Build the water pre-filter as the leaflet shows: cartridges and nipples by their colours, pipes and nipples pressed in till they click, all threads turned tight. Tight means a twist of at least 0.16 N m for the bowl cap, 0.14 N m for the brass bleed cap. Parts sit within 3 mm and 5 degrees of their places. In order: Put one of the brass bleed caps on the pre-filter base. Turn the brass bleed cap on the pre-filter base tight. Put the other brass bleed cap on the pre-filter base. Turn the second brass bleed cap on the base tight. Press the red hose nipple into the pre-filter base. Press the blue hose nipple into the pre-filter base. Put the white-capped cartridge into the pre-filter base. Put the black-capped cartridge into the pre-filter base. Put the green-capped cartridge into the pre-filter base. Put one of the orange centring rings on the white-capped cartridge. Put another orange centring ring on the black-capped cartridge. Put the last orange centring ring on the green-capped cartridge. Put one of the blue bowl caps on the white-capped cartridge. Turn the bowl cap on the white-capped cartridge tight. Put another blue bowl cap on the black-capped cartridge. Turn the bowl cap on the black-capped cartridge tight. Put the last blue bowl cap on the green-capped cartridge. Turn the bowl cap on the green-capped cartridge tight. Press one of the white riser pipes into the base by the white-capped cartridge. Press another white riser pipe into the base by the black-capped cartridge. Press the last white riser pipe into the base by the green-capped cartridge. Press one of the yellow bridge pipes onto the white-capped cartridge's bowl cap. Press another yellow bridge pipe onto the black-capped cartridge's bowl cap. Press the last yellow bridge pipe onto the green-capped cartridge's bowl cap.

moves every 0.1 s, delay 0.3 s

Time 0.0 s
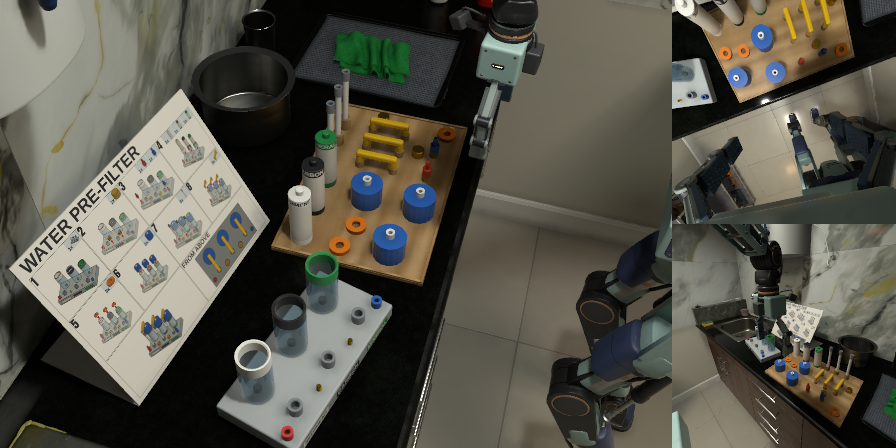C549 R561706480501600500540500592138e642602476

hold
B502502502
B507507507
B513514514
B519521520
B524526525
B528531529
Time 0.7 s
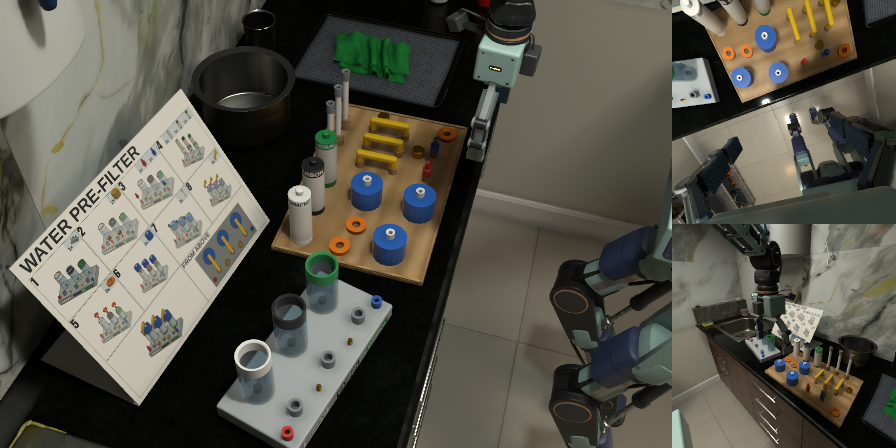C549 R558706476500600499538501593138e638602474

B530534532
B531535533
B530533532
B529531530
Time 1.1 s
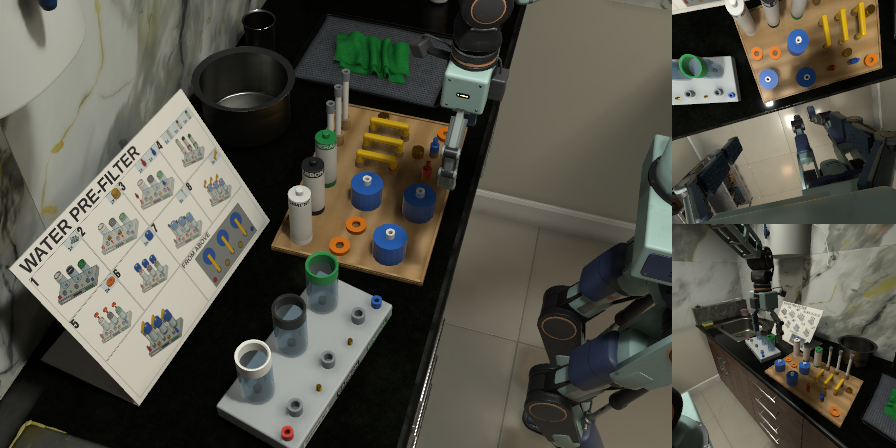C549 R542706458500600500529500596138e622602464

B525527527
B520522522
B515517516
B509510509
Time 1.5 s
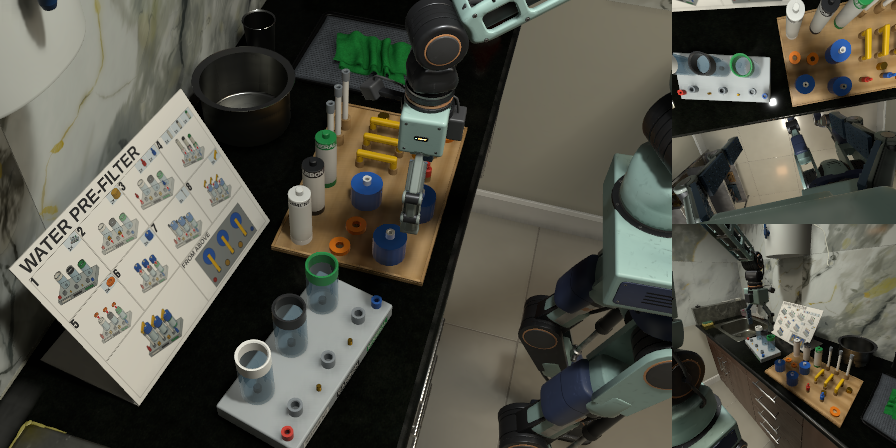C549 R526706438501600500520500598138e606602452

hold
hold
hold
hold
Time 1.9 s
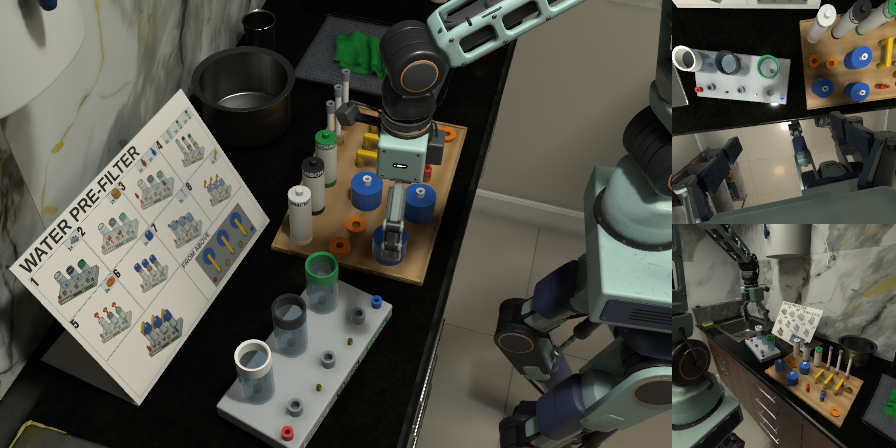C549 R522706431501600500517500599138e601602447

hold
hold
R500502507500498500460
R500505516500495500460
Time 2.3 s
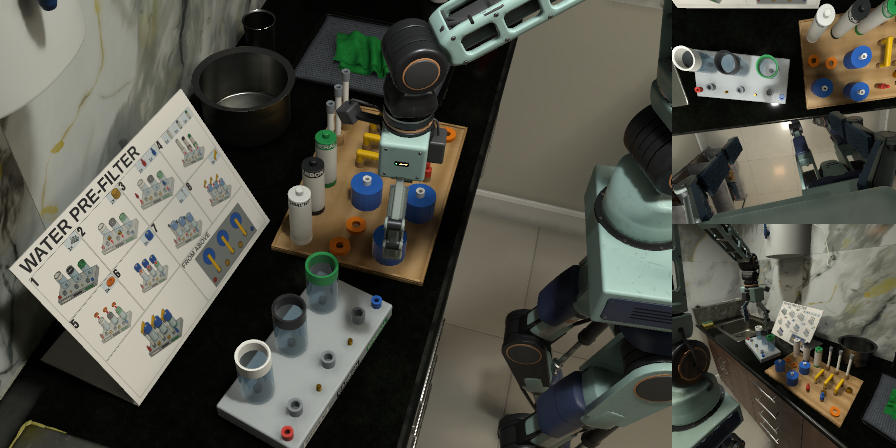C549 R522706431501600500517500598138e601602447

R501510530500490500460
R502514542500485500460
R502518554500482500460
R502520561501479500460
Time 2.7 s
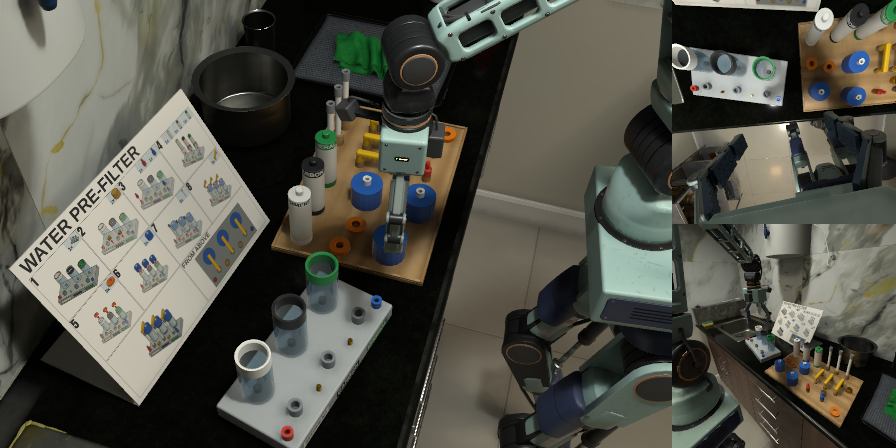C549 R522709438501600500509500600112e601602448

R502521563501478500460
R502521564501478500469
R501520563501478500500
R502520563501478500500
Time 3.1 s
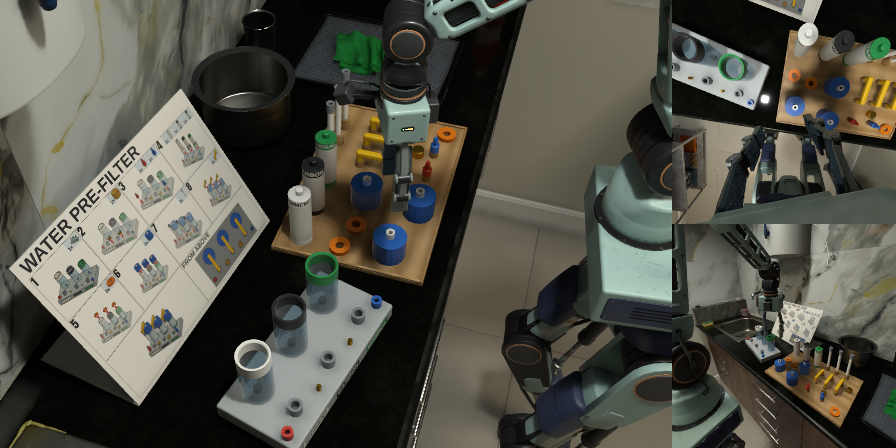C549 R523717464501600499478501598054e597603453

R502521564501478500500
R502521564501478500500
R502521563501478500500
R501521563501478501500
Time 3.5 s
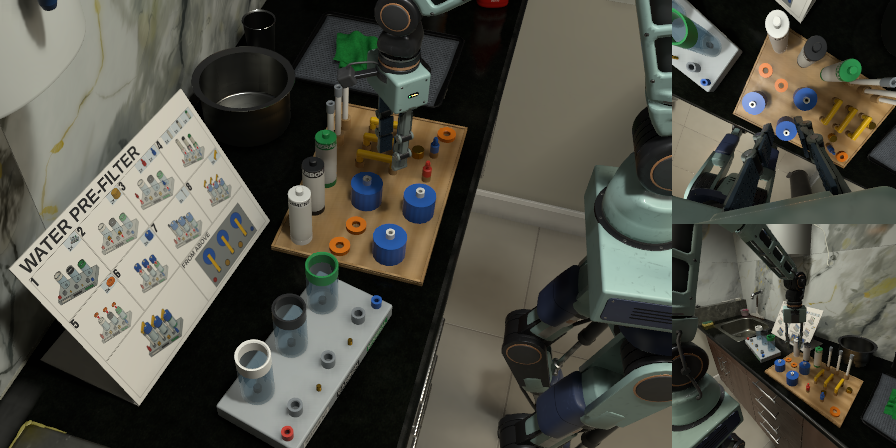C549 R523726492501600499448501585038e588606461

R501521563501478501500
R502520563501478500500
R502520563501478500500
R501521561501478501500
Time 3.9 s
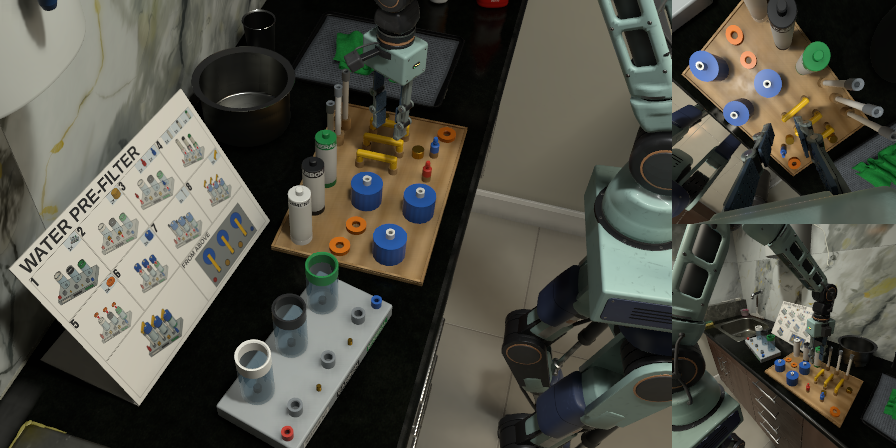C549 R524736520500600499423501563038e579614476

R501523553501481501500
R501524541501486500500
R500521523501491500500
R499516508
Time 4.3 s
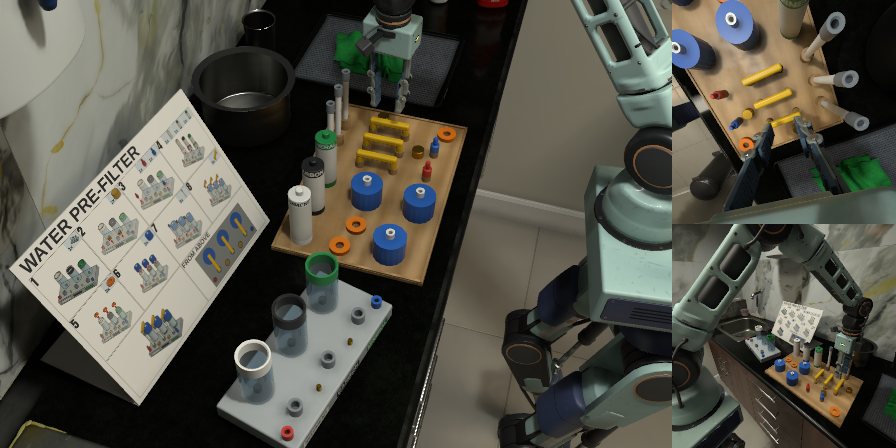C549 R525745547500600499407501536038e574625494

R498508501
R499503499
hold
hold
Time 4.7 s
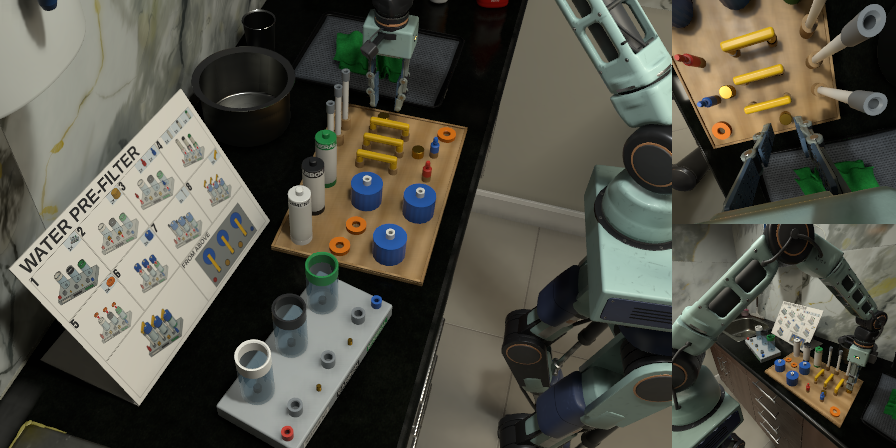C549 R525753553500600499404501529038e572631500

R499504500
R498509500
R497516499e492508501
R498519499
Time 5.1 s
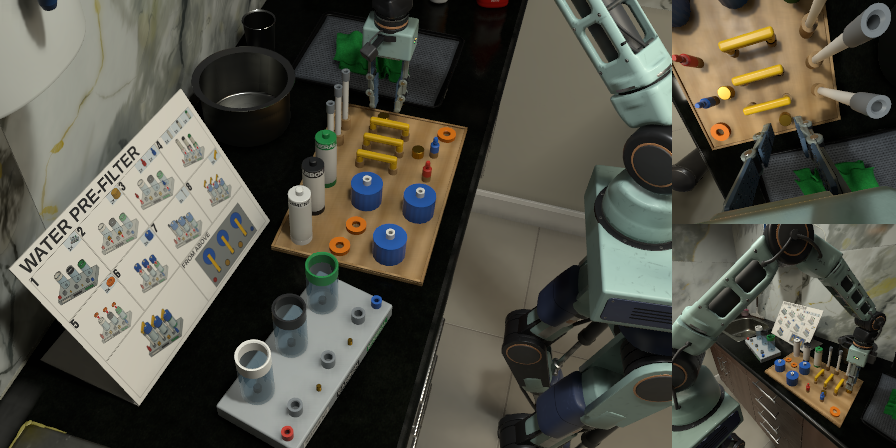C549 R525753553500600500404500529038e572631500

R499517500
R500512501
R500506500
hold
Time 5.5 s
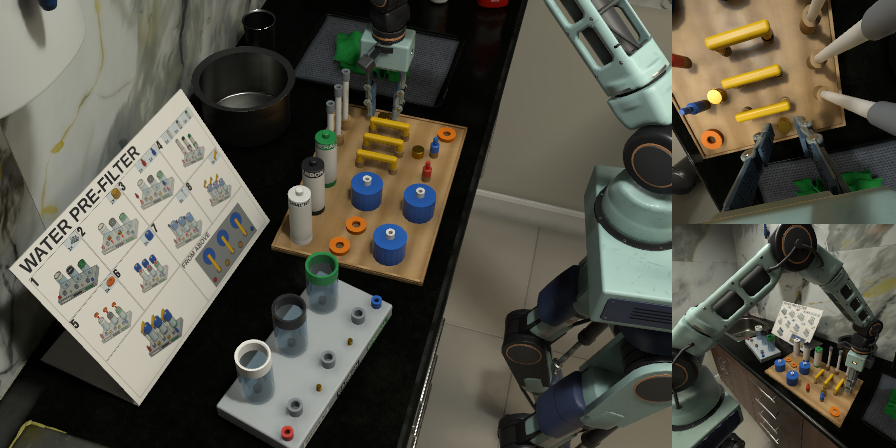C549 R524761553500600500404500529038e569635502

hold
R500500500501500500462
hold
hold
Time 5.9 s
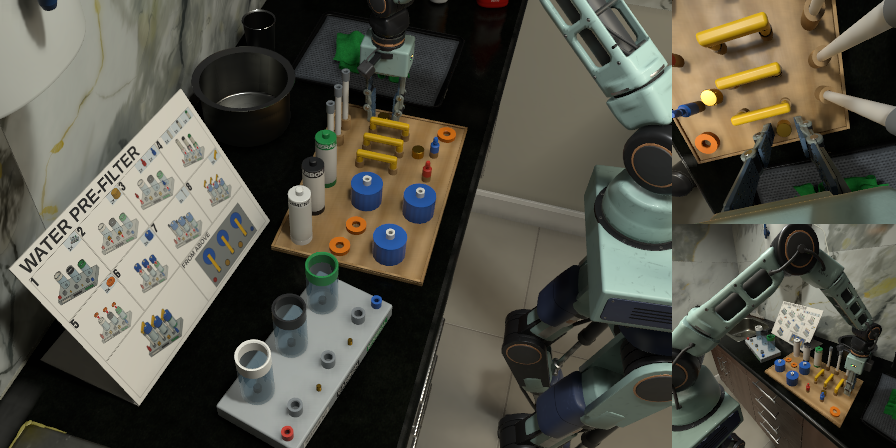C549 R524762553500600500404500529038e569636502

hold
hold
hold
hold
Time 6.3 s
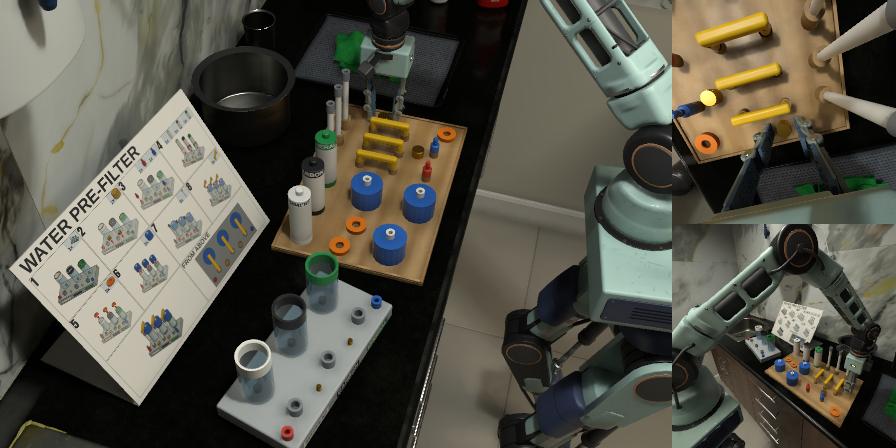C549 R524762553500600501404500529032e568636502

hold
hold
hold
hold
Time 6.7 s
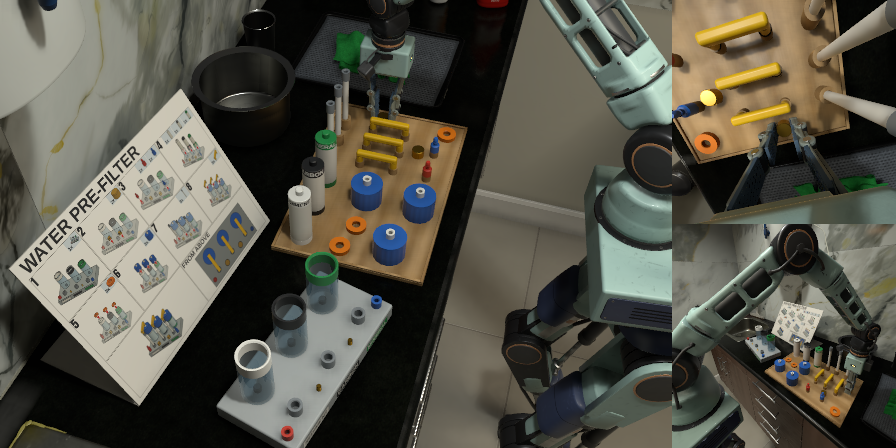C549 R524762553500600501404500529023e568636502

hold
R500493500
R501484499500499500500
R501471495499497500500
R501461487499495500500
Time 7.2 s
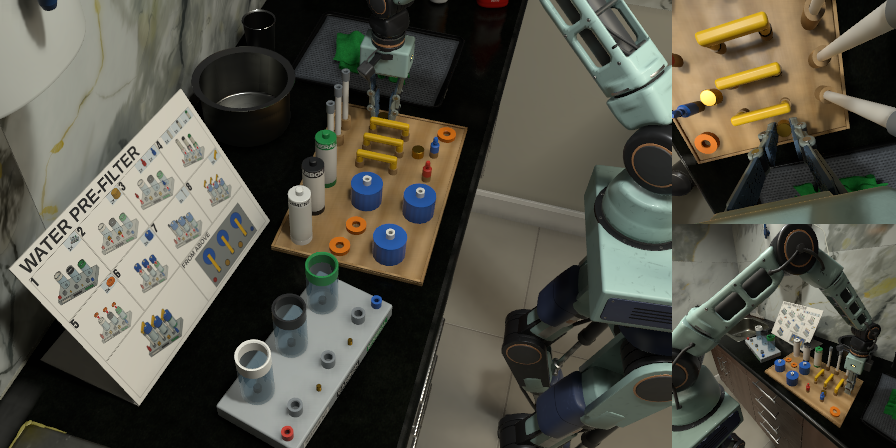C549 R524761553500600501404500529023e569635501

R503460470500489500500
R505467453500482500500
R506481443500478499500
R506493437499475499500
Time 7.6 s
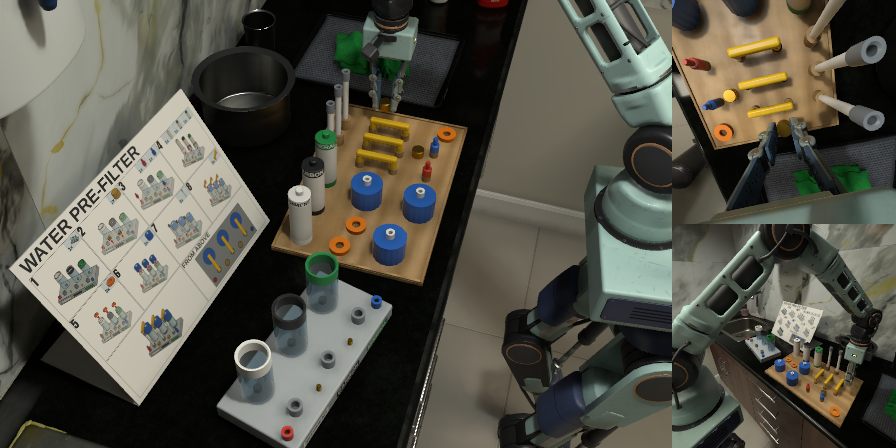C549 R524746546499600500402499520023e575625495

R506500435499475499500
R505501435499475500500
R503501434499474499500
R500501435499474499500
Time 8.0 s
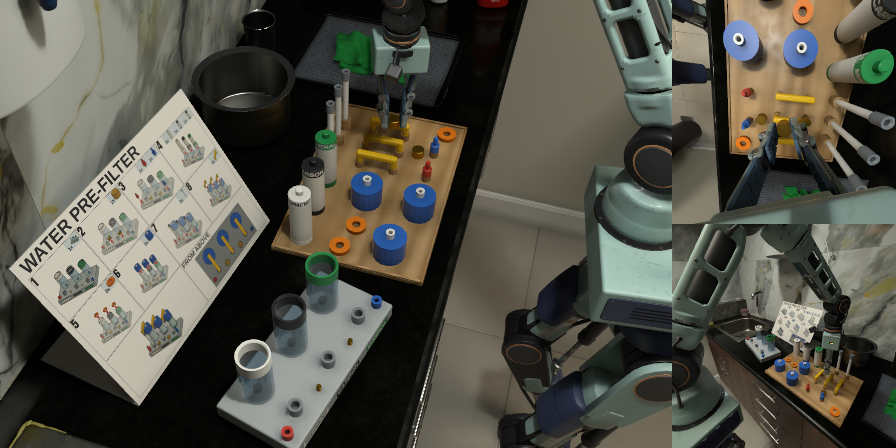C549 R527741519499600501401500484023e583614482

R497501435499474500500
R495501435499474500500
R492501435499474499500e496497480
R489501436499474499500
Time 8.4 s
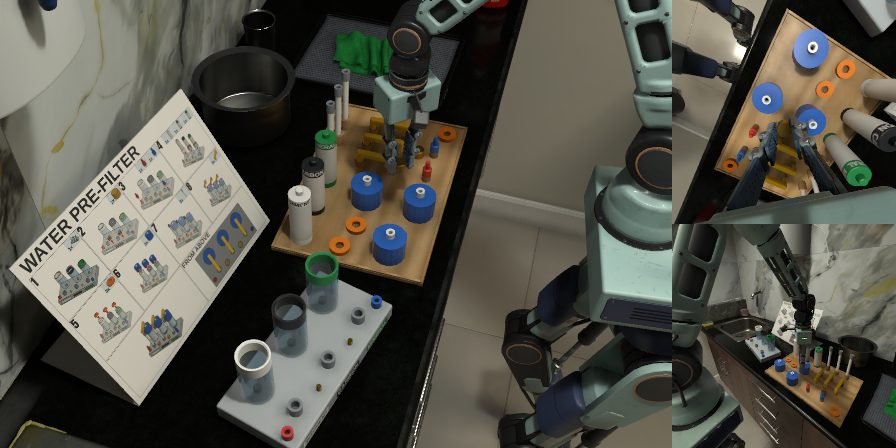C549 R528742491500600501416500446023e586609471

R486501436499474500500
R484501436499473500500
R482501437499474500500
R479502439499474500500
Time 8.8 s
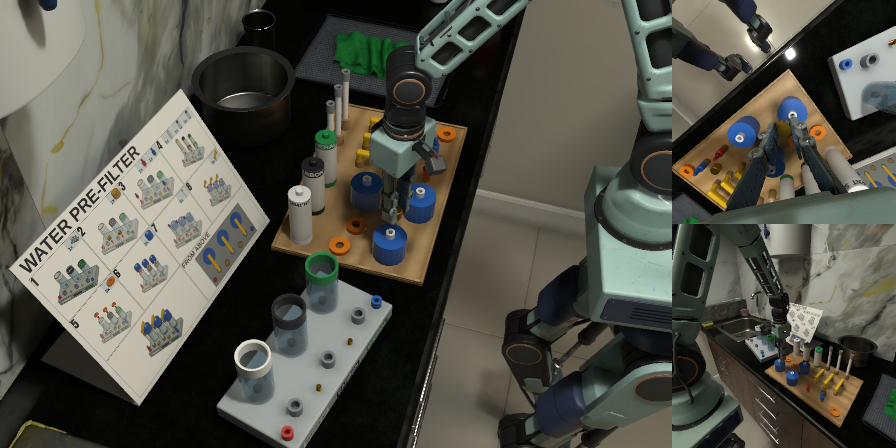C549 R524742462500600501444501417023e584608463

R476501439499474500500
R474501440499475500500
R472501441499475501500
R471501443499475501500
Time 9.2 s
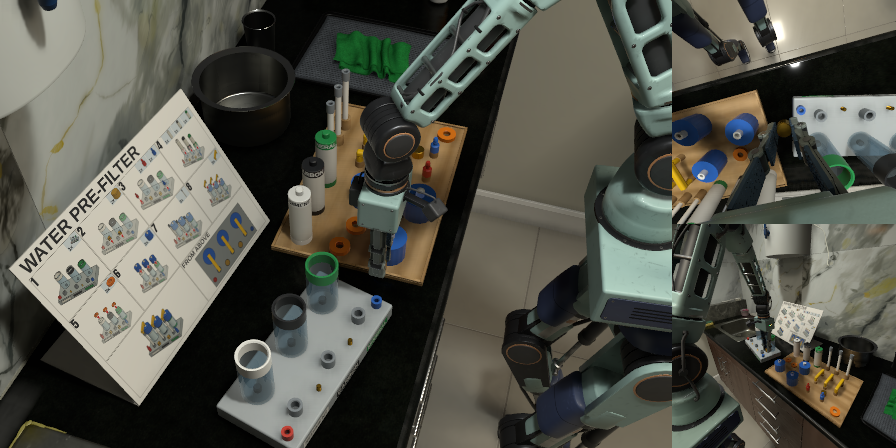C549 R515743435501600500481501402023e574613457

R470501443500475500500e471524478
R471502445500476500500
R475506452499479501500
R481511465499484501500
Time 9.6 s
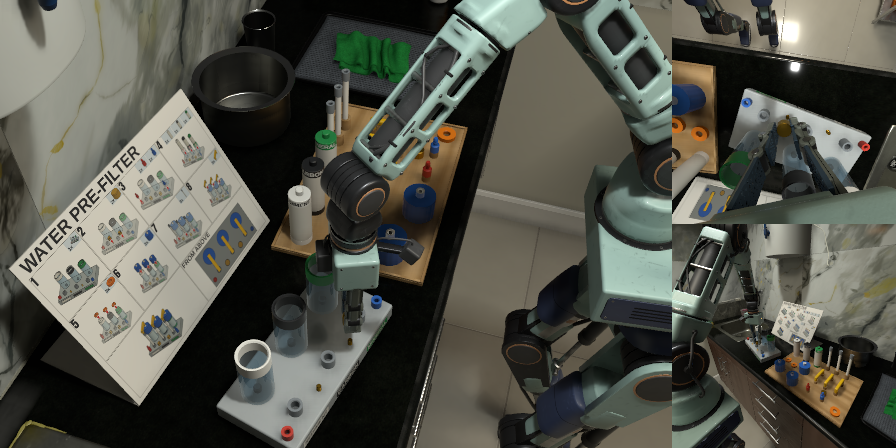C549 R502743409501600500519500402023e560622449

R489514481499491501500
R495514493
R499508499
R500502500500500501500
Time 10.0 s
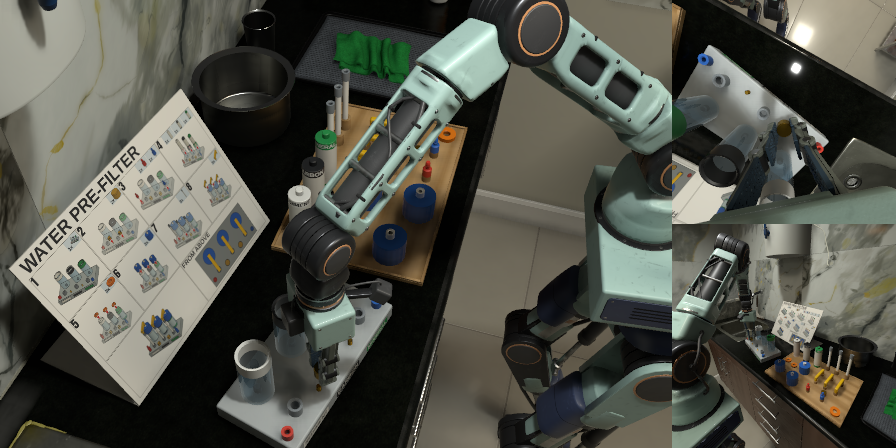C549 R494748393501600500543500410023e551633442

hold
hold
R500500501
hold
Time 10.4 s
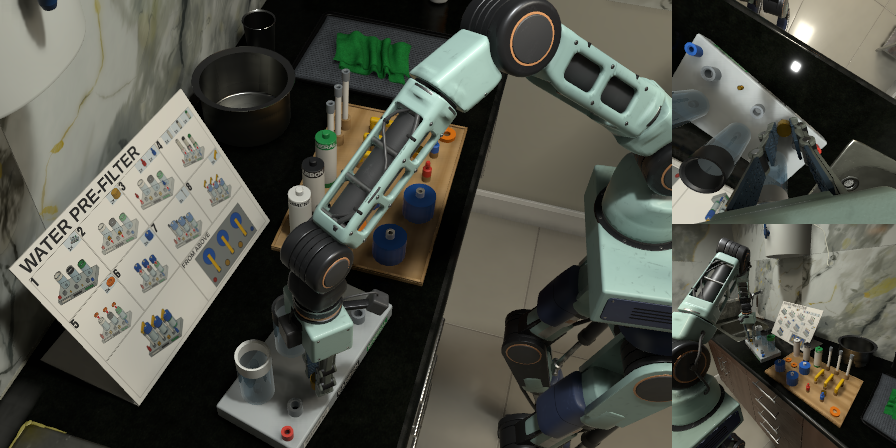C549 R494750392500600500544500410023e550634441

R500500501
R500500501
R500500501
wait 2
R500504501
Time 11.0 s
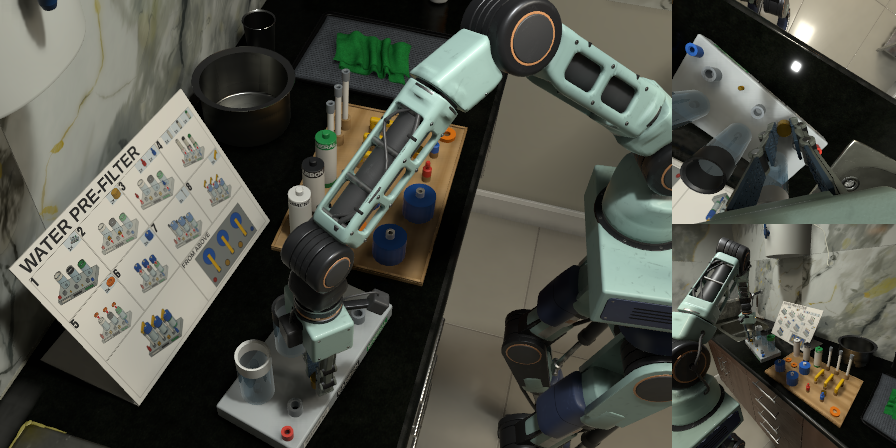C549 R494750393500600500543500410023e550634441

R500508502500500499500
R500509501
R500508500
R500507500
R500507500
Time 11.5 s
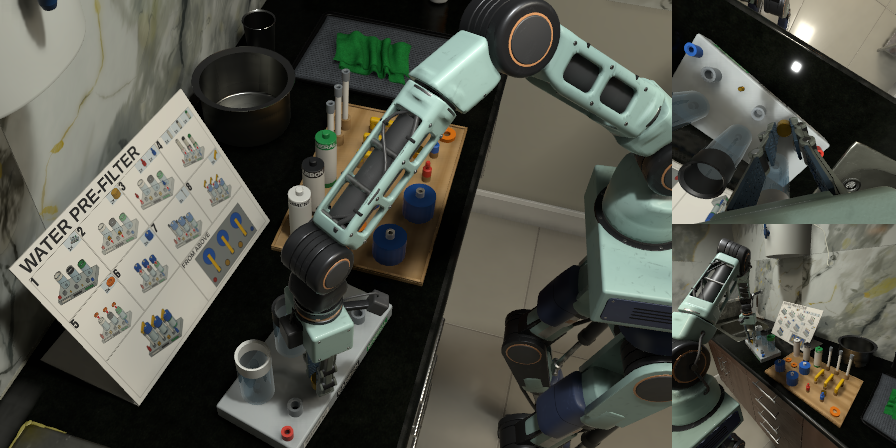C549 R494752393501600500543500410023e549635441

hold
hold
R500502500500518500500
R500502500500536500500
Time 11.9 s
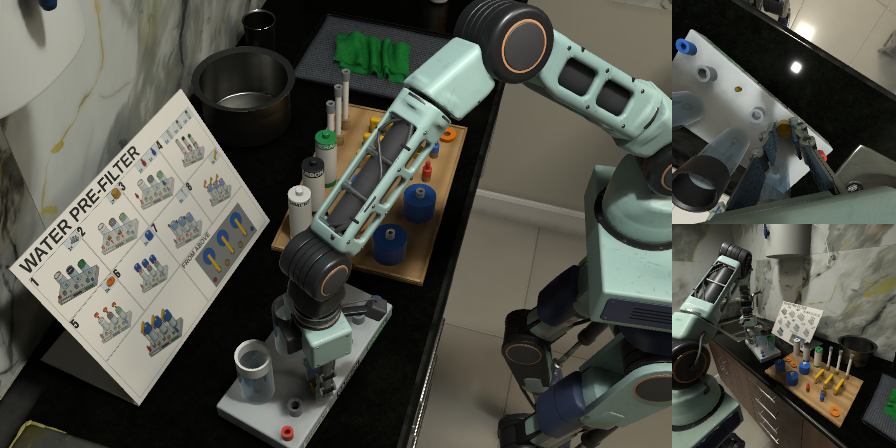C549 R494755393501600500543500410023e548636441

R500502500500546500500
R500502500500551500500
R500502500500554500500
R500502500500554500500e508495481
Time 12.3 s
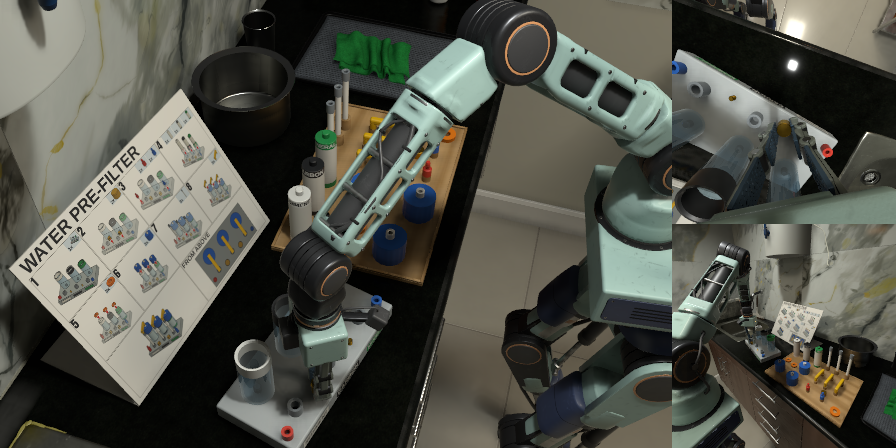C549 R494755393501600500510500401023e550635438

R500502500500554500500
R500502500500553500500
R500501500500553500500
R500501500501553500500
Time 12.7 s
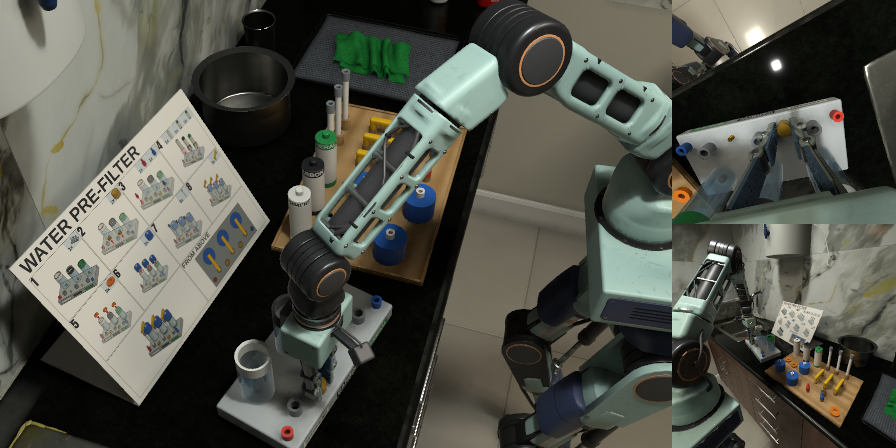C549 R494755393501600499436500424023e553633430

R500501501501554500500
R500501501500554500500
R500501501500553500500
R500501501501552500500
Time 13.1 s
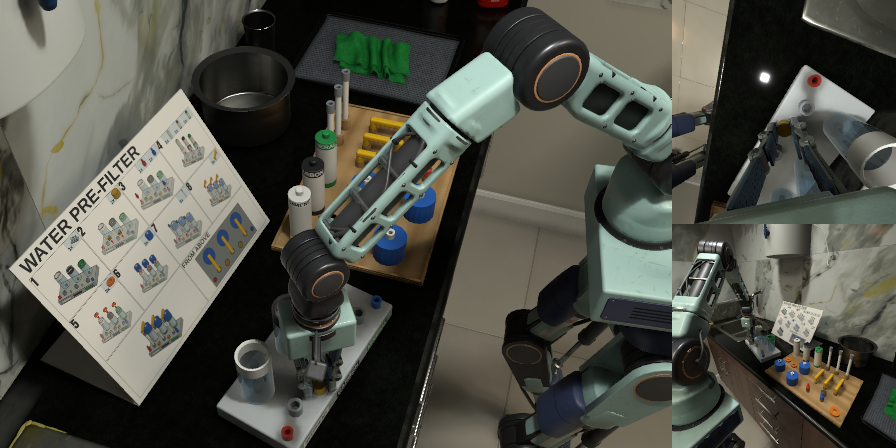C549 R493755393501600499400501493023e556632424

R500501501501553500500
R500501501500553500500e508503481
R501501501500553500500
R501501501501553500500
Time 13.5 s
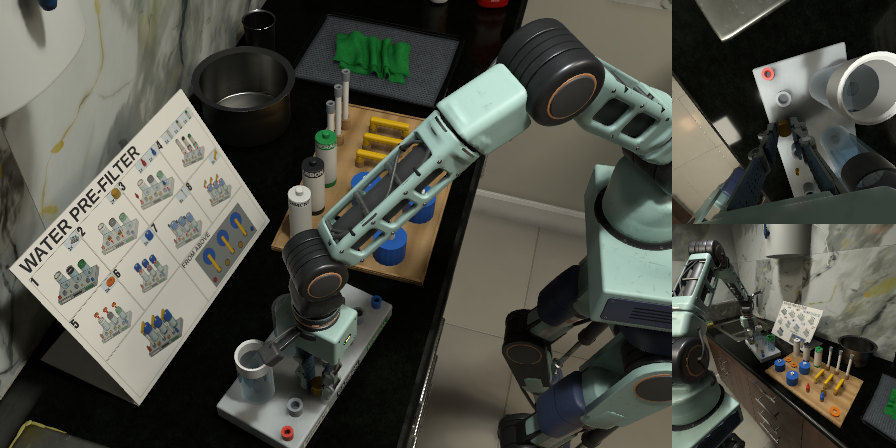C549 R493755393501600499426501567023e559633418

R501501501501552499500
R501500501500552499500
R501500501500552500500
R501500500501553500500
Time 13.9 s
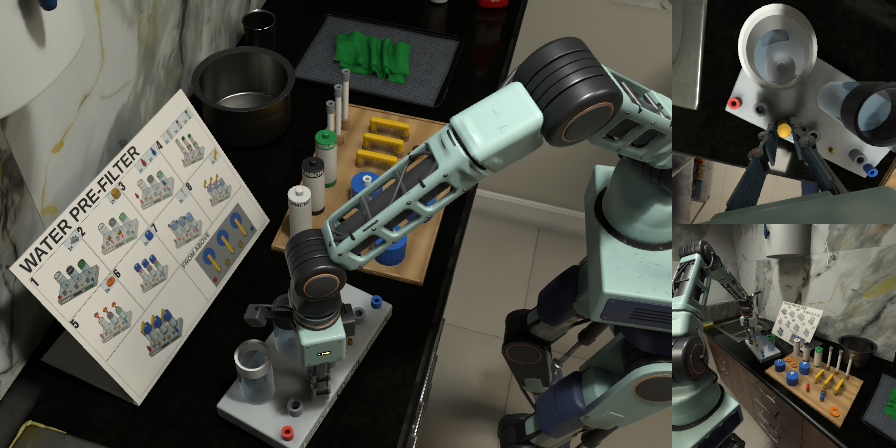C549 R493755393501600499498501600023e562634410

R501500500501552500500
R501500500500553500500
R501500500500553500500e508509482
R501500500501553500500
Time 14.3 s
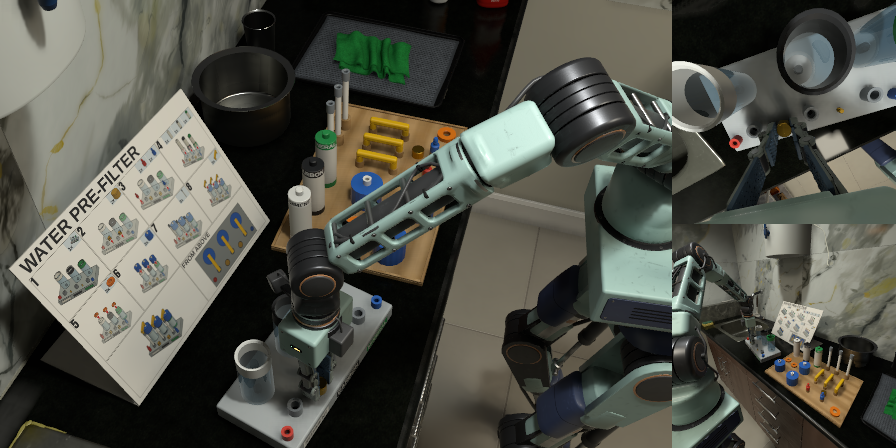C549 R493755393501600499570500571023e565636404

R501500500501552500500
R501500500500552500500
R501500500500553500500
R501500500500552500500
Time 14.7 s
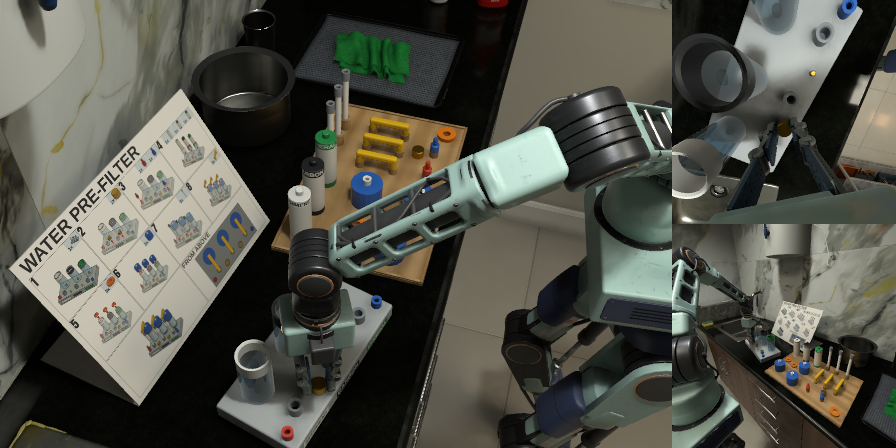C549 R493755393501600500600499498023e568640397

R501500499500548500500
R501499499500542500500
R501499500500525500500
hold
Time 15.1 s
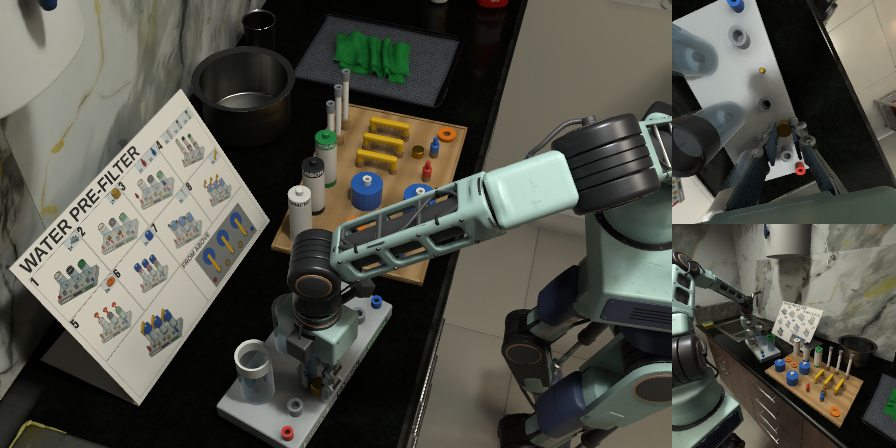C549 R493755393500600499569499428023e571644392

hold
R501500500500500499511
hold
hold
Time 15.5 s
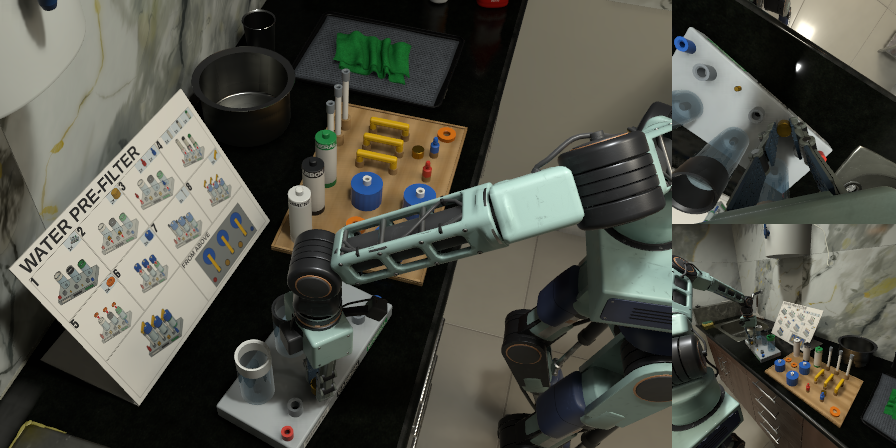C549 R493755393500600499544499410023e571645390

hold
R499500500500497500500e501502498
R499500500500482500500
R500500499500465500500
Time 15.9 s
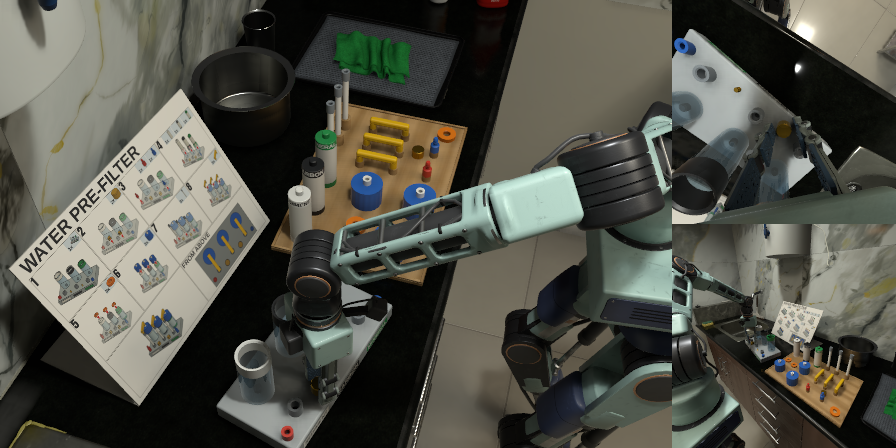C549 R494755393501600499544499410034e571645391

R499500500500455500500
R500500500500450500500
R500500501500448500500
R500499500499447500500e495491513
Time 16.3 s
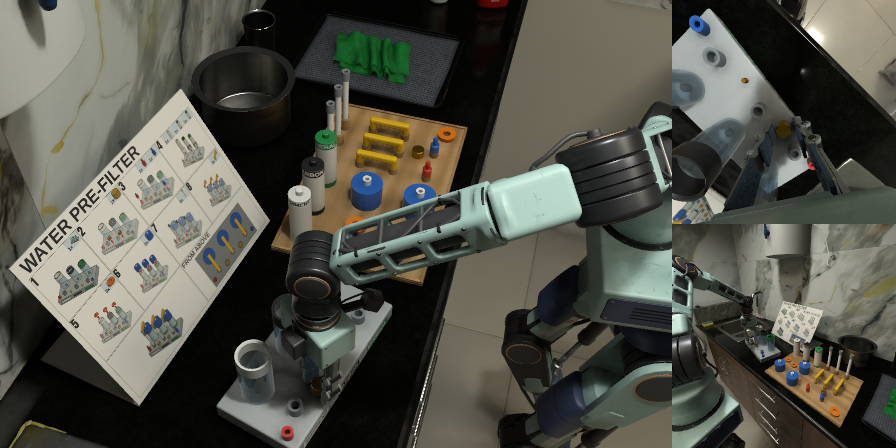C549 R494755393501600500573499432034e570643393

R500500500499448500500
R500500500500448500500
R500500500500448500500
R499499500500447500500
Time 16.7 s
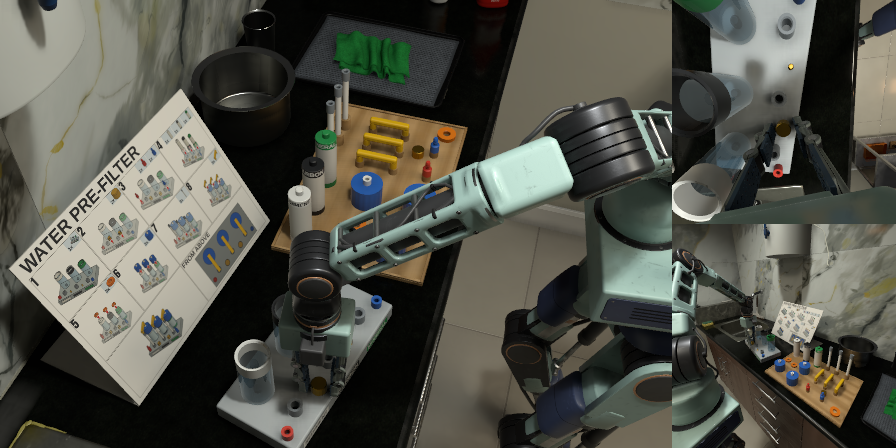C549 R494755393501600499600499505034e567639399

R499500501500448500500
R500500500500448500500
R500500500500448500500
R500500500500447499500e493497513
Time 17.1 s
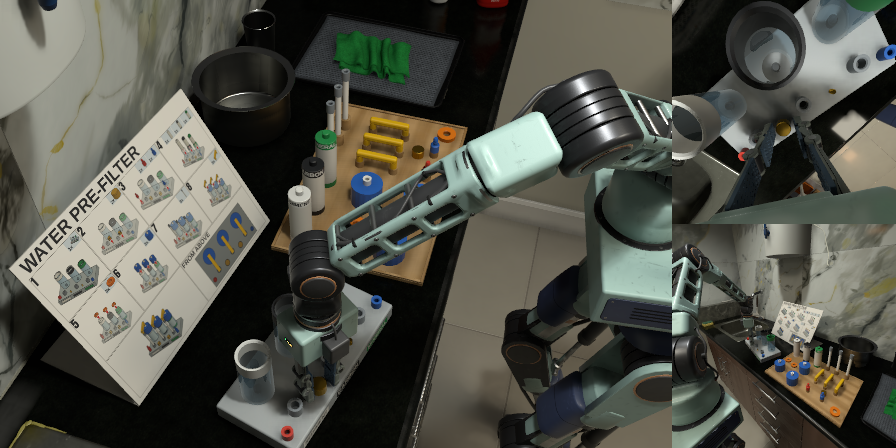C549 R493755393501600500566500575034e564636406

R499500500500448499500
R500500500500448500500
R500500500499447500500
R500500500500448500500
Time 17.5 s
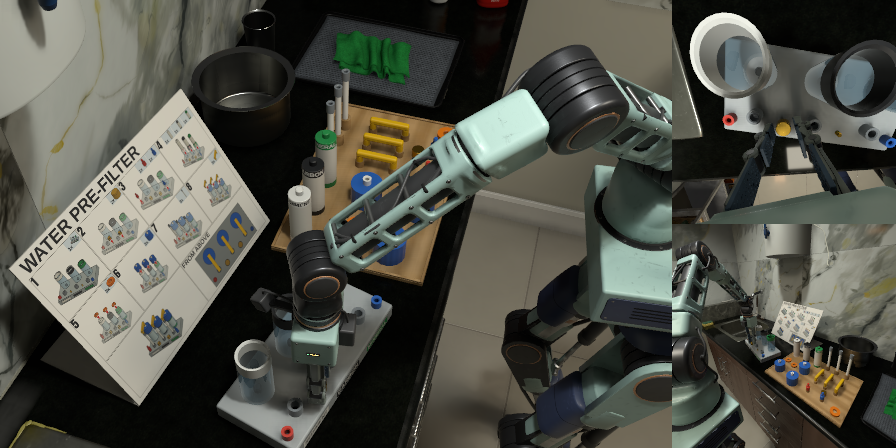C549 R493755393501600500492500600034e561634412

R500501500500448500500
R501500500500447499500
R500500501500448500500e494500513
R500500500500448500500
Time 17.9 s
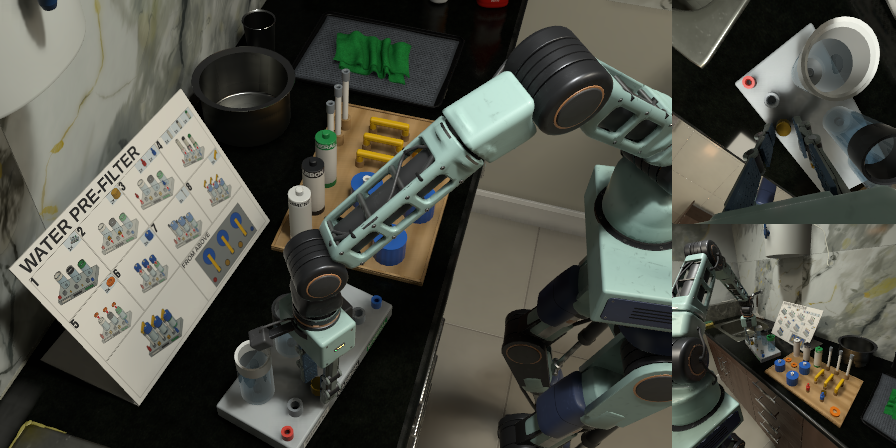C549 R493755393500600500422500563034e558633420

R500500499500448500500
R499500500500448500500
R500501501500447499500
R501500500500447499500
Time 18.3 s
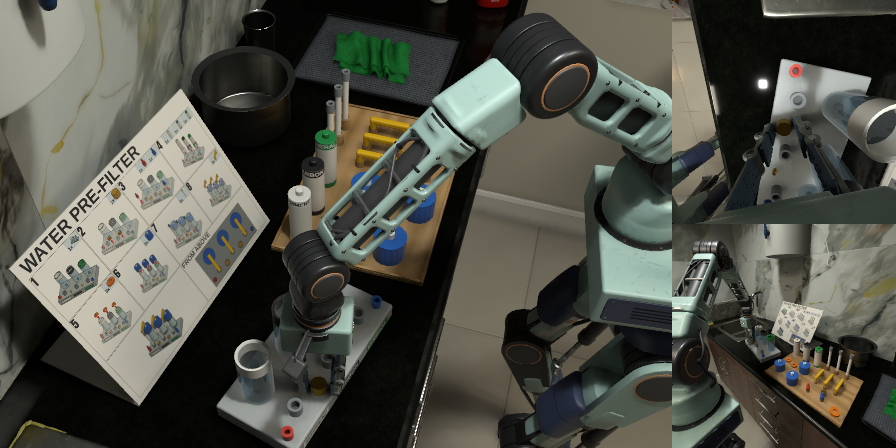C549 R494755393501600500401501488034e555633426

R500500500499448500500
R500501500499448500500
R500501500500448500500e494503512
R500500500500448500500
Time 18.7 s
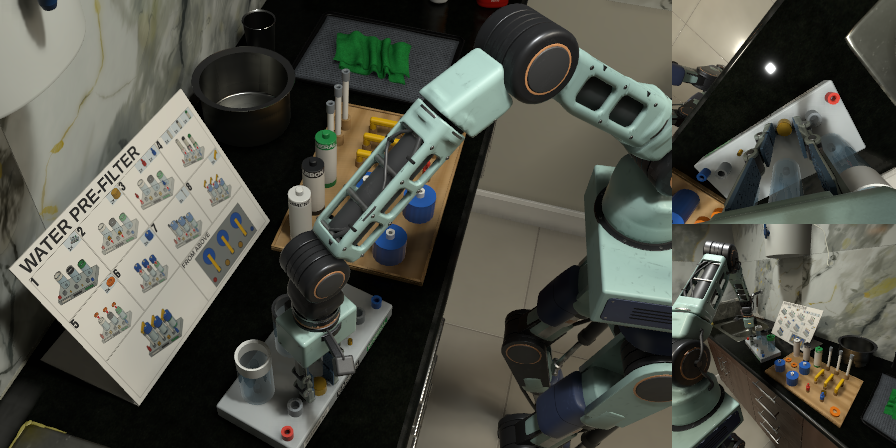C549 R493755393501600500440501420034e552634433

R501500500500452500500
R500500501500459500500
R500500500500475500500
hold
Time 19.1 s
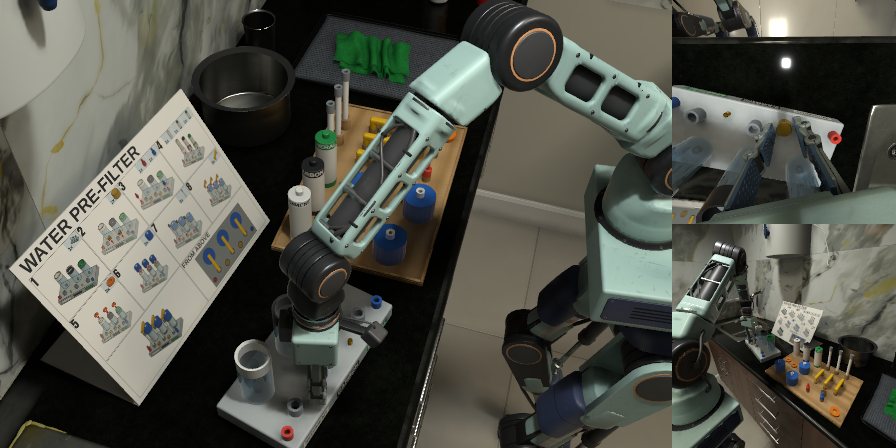C549 R493755393501600500514500401034e549636439

hold
hold
hold
hold
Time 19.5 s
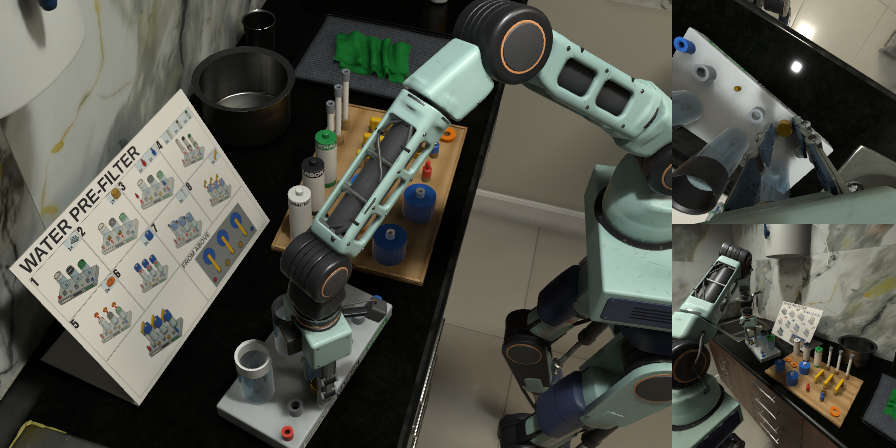C549 R494755393501600500544500410034e548636441

R500500499
hold
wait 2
R500500500500500500466
hold
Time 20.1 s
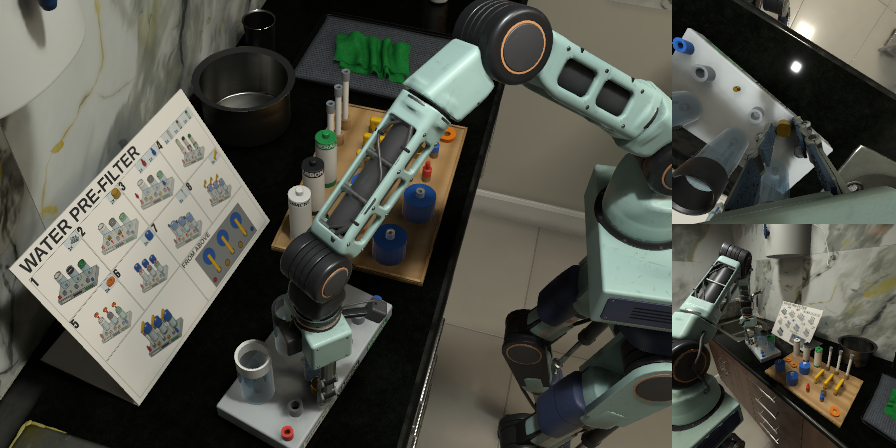C549 R494755393501600500543500410034e548636441

hold
hold
hold
hold
hold
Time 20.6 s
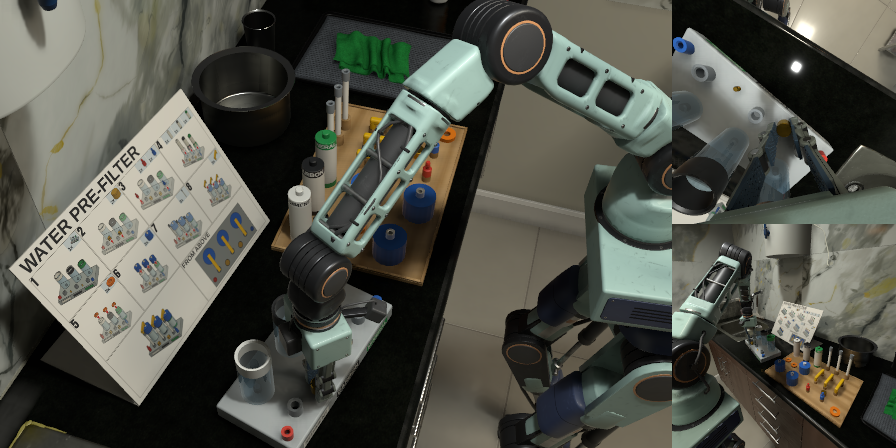C549 R493755393501600500543500410023e548636441

hold
R500500499500509500500
R500500499500526500500
R500500499500541500500
